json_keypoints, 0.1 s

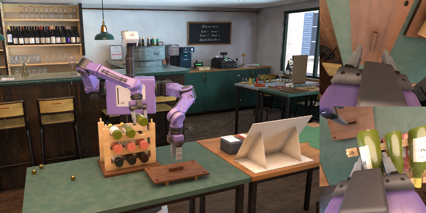R 494 68 1061, 35 12 -93, 32 -95 -1, 54. L 654 253 916, 0 0 -100, -96 -28 0, 61. Base. Camera 2091 111 1507, -97 4 -22, 5 100 -2
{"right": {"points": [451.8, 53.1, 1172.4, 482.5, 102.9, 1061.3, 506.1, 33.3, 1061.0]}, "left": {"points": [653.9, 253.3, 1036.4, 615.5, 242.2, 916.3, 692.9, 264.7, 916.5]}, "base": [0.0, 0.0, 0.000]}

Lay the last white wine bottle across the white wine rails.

{"right": {"points": [450.6, 52.9, 1166.7, 482.9, 97.9, 1055.7, 503.3, 37.9, 1055.3]}, "left": {"points": [653.6, 252.5, 1026.7, 615.2, 241.4, 906.6, 692.5, 263.9, 906.8]}}
